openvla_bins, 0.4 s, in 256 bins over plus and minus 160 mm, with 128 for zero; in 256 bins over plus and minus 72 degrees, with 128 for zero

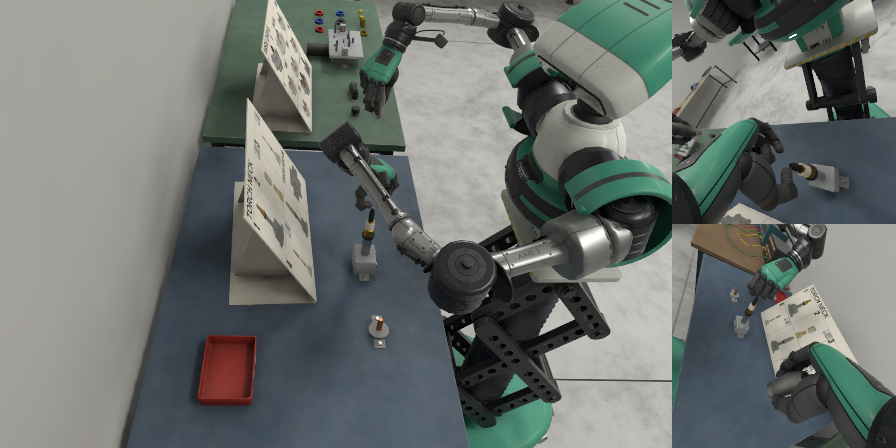R 105 -290 1335, -10 72 69, -56 54 -63, 20, tips 14 30 124, 23 65 125, 5 64 125, -10 43 56, -22 42 51. L 82 -41 1174, -9 71 70, -78 38 -49, 12, tips 17 -28 107, 17 -66 108, 6 -44 75, -10 -40 66, -21 -39 59. Base. Camera 973, 8 -72 -69

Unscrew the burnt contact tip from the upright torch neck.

128 128 128 128 128 128 14 126 120 133 129 132 130 129 131 129 128 128 128 128 128 128 128 130 130 126 141 140 33 128 128 128 128 128 128 128 128 128 128 128 128 128 128 128 128 128 128
